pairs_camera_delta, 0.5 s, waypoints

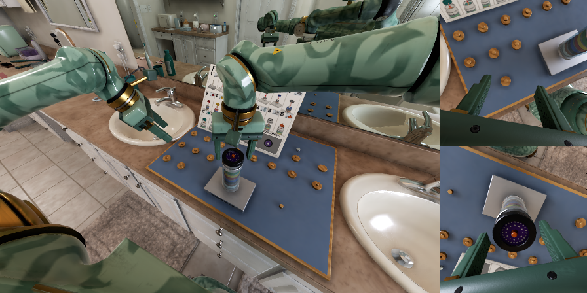R 37 21 402, -1 70 71, -100 3 -3, 72. L -167 -48 452, 43 49 76, 41 64 -65, 64. Base. Camera 493, 0 -71 -71

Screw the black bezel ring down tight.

R: position x=+0 y=+0 z=+0 rotation rx=-0.1 ry=+26.5 rz=+26.5 grip=-23 | L: position x=+0 y=+0 z=+0
